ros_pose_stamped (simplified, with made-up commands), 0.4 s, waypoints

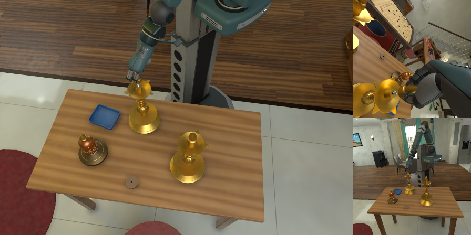R 61 -486 330, -24 -10 -96, 32 -95 2, 16, tips 16 29 124, 21 60 125, 4 61 126. Base. Camera 565 -776 1033, -35 35 -87, 67 74 2
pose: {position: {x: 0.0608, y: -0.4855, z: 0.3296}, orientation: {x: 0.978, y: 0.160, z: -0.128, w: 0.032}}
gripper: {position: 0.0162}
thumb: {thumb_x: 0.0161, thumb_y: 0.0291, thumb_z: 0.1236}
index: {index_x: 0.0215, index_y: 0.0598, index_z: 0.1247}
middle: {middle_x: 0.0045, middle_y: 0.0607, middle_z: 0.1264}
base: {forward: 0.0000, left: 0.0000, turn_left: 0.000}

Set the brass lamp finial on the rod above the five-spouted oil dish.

pose: {position: {x: 0.0601, y: -0.4855, z: 0.3110}, orientation: {x: 0.981, y: 0.143, z: -0.122, w: 0.057}}
gripper: {position: 0.0018}
thumb: {thumb_x: 0.0161, thumb_y: 0.0461, thumb_z: 0.1180}
index: {index_x: 0.0209, index_y: 0.0507, index_z: 0.1214}
middle: {middle_x: 0.0050, middle_y: 0.0487, middle_z: 0.1204}
base: {forward: -0.0001, left: 0.0000, turn_left: 0.000}
